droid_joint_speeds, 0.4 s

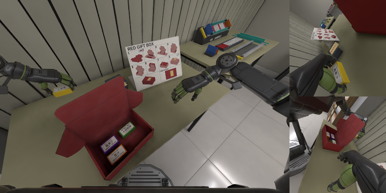R joints 71 57 -67 94 122 -80 -69, 432 -197 928, -2 14 -99, -22 97 14, 89, tips 15 -5 124, 21 98 125, 4 99 125, -13 99 122, -27 96 107. L joints 45 76 -30 93 104 -75 -57, 466 416 960, 19 9 -98, -46 89 0, 74, tips 15 -4 124, 21 -92 125, 4 -93 125, -12 -93 121, -27 -89 109. Torso joints 366. Base. Head 0 49. Camera 100 3 1332, 66 0 -75, 0 -100 0

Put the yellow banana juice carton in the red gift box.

[0.00, -0.01, 0.00, -0.01, 0.00, 0.00, 0.00, 0.08, 0.000, 0.000, 0.000, 0.000, 0.000, 0.000, 0.000, 0.000, 0.000, 0.000, 0.000, 0.000, 0.000, 0.000, 0.000, 0.01, -0.01, 0.00, -0.01, -0.01, -0.01, 0.00, 0.39, 0.000, 0.000, 0.000, 0.000, 0.000, 0.000, 0.000, 0.000, 0.000, 0.000, 0.000, 0.000, 0.000, 0.000, 0.000, 0.000, -0.170, -0.231, 0.577, 0.00, 0.00]
